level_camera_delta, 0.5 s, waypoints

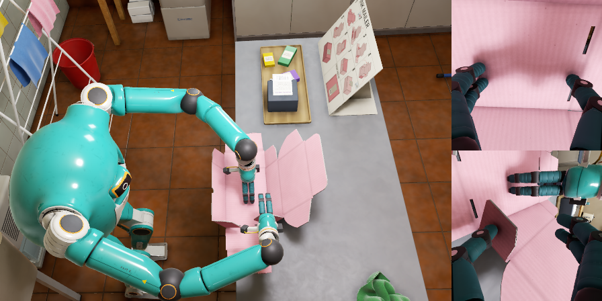R 36 1287 596, -2 57 82, -3 -82 57, 81, tips 0 -50 145, 12 48 146, -12 48 147. L -17 1368 732, 0 100 -1, -1 1 100, 110, tips 0 64 146, 12 -63 146, -12 -63 147. Base. Camera 1386, -6 84 54, 100 7 0

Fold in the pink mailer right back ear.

R504517538500500500499t500500500i500500500m500500500 L499508501501501501499t500499499i500501500m500500501 B500500500
